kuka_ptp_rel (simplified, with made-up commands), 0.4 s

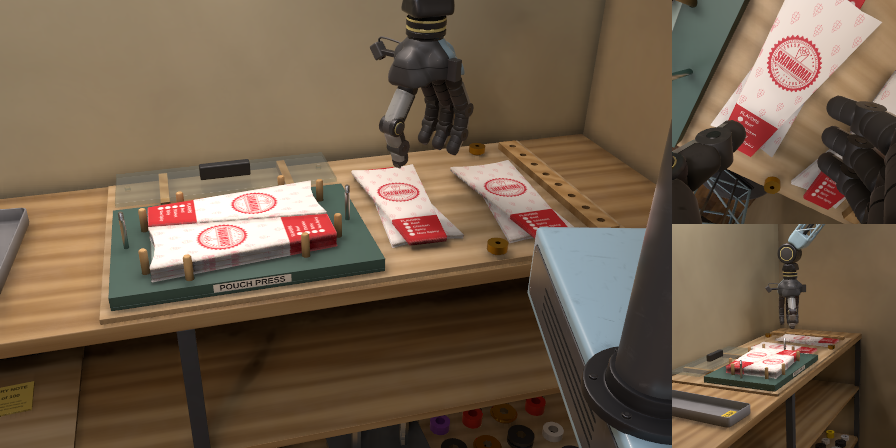R joints -37 35 -11 105 9 40 64, 635 312 133, 1 0 -100, 73 -69 1, 71, tips 0 -48 175, 30 46 178, 0 46 178, -30 46 178. Torso joints 569. Camera -432 396 582, 87 4 -49, 4 -100 -1

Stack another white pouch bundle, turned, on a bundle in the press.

PTP_REL {A1 4.78, A2 0.10, A3 -6.79, A4 2.74, A5 6.28, A6 -1.01, A7 11.89}
GRIP(70.7)
